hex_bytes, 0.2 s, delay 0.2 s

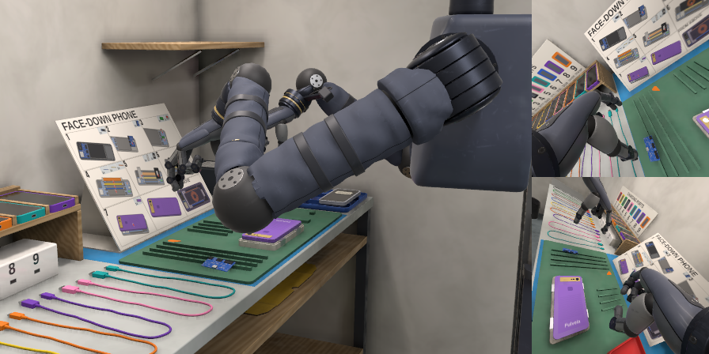R -5 282 1536, -14 98 -14, -88 -19 -44, 13, tips 17 26 106, 18 65 107, 6 43 74, -10 40 66, -21 39 60. L -119 280 1278, 0 100 0, 94 0 -34, 88, tips 15 5 125, 24 -99 125, 6 -98 125, -10 -40 66, -22 -39 60. Base. Camera 1291, 0 20 98, 100 0 0

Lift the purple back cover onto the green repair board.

8487808F27B682468FDC580080080080080080080080080080080080080080080091883C88F806816826145800800800800800800800800800800800800800800800800800800
